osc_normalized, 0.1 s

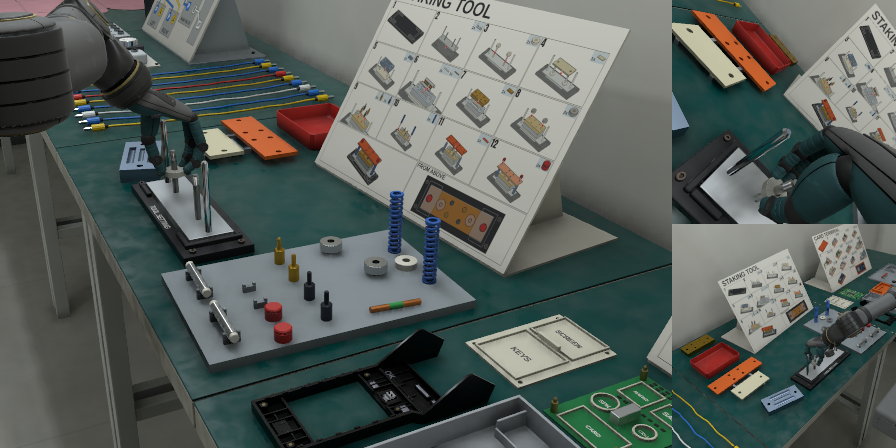R 434 106 59, 0 0 -100, 100 0 0, 18, tips 12 23 105, 17 53 105, 3 54 106. Base. Camera 176 -867 434, 41 81 -42, 89 -45 1

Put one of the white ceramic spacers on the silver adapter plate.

[0.003, 0.000, -0.031, 0.000, 0.000, 0.000, 0.93, 0.000, 0.000, 0.000, 0.000, 0.000, 0.000, 0.000, 0.000, 0.000, 0.000, 0.000, 0.000]
